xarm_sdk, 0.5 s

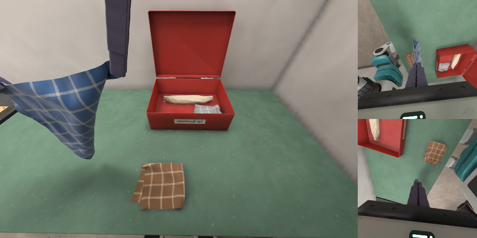R 372 107 1184, 4 34 -94, -99 -12 -9, 2. L 370 358 1149, -3 -49 -87, 100 -5 0, 2. Base. Head 0 46. Camera 151 0 1279, 70 0 -72, 0 -100 0
right.set_servo_cartesian([372.1, 107.3, 1184.4, -174.8, 19.4, -81.4])
right.set_gripper_position(13)
left.set_servo_cartesian([369.7, 357.9, 1148.9, -179.9, 29.3, 87.0])
left.set_gripper_position(16)
base.move(0.0, 0.0, 0.0)
head.move(0.1, 45.8)

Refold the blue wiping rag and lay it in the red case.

right.set_servo_cartesian([364.9, 137.3, 1167.2, -178.6, 19.5, -89.5])
right.set_gripper_position(0)
left.set_servo_cartesian([367.1, 405.6, 1149.4, -179.8, 21.7, 86.9])
left.set_gripper_position(0)
base.move(-0.2, 0.0, 0.0)
head.move(0.2, 45.9)
